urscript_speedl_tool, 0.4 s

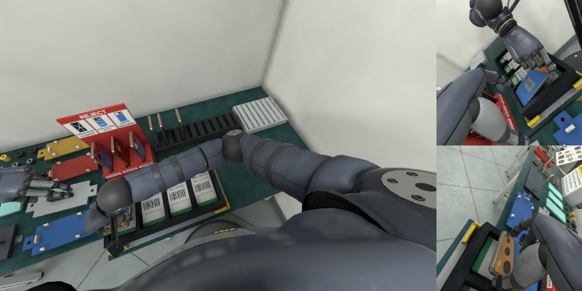R -320 559 56, -1 100 5, -95 0 -31, 49, tips 13 3 125, 15 90 126, 6 45 63, -10 43 56, -22 42 51. L -475 462 116, 17 98 6, -97 17 -17, 90, tips 15 6 124, 24 -100 125, 6 -99 125, -10 -40 66, -22 -39 60. Base. Camera 674, 0 85 52, 100 0 0

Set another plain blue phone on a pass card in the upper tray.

speedl(in_tool([0.011, -0.001, 0.048, 0.00, 0.00, 0.00]), a=5) # right
rq_move(163) # right
set_thumb([-0.003, -0.040, 0.002]) # right
set_index([-0.001, 0.038, 0.001]) # right
set_middle([0.000, 0.000, 0.000]) # right
set_ring([0.000, 0.000, 0.000]) # right
set_little([0.000, 0.000, 0.000]) # right
speedl(in_tool([0.000, 0.000, 0.000, 0.00, 0.00, 0.00]), a=5) # left
rq_move(16) # left
set_thumb([0.000, 0.000, 0.000]) # left
set_index([0.000, 0.000, 0.000]) # left
set_middle([0.000, 0.000, 0.000]) # left
set_ring([0.000, 0.000, 0.000]) # left
set_little([0.000, 0.000, 0.000]) # left
set_base([0.000, 0.000, 0.000])
